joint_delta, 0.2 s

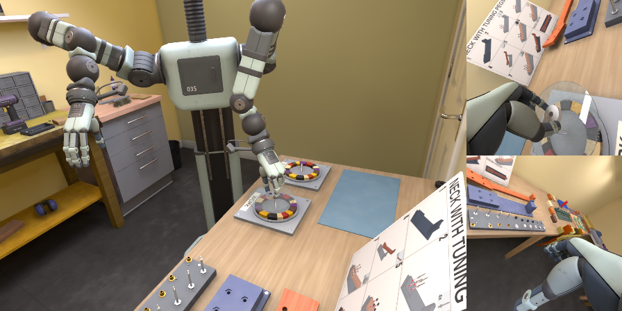R joints 140 46 48 115 57 5 -25, 518 -234 272, 0 0 -100, 100 0 0, 81, tips 13 -10 103, 18 89 104, 3 90 105, -11 90 102. L joints 122 2 23 124 45 28 44, 454 190 77, 0 0 -100, -89 -45 0, 13, tips 13 -22 104, 12 -57 105, 5 -37 53, -8 -35 47. Torso joints 824. Base. Camera 1124 117 526, -90 -3 -43, 1 100 -9

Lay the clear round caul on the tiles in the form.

R499500500499499500499500 L494509483535501538516487t502478492i503521492m500500500r500499499 B500500500
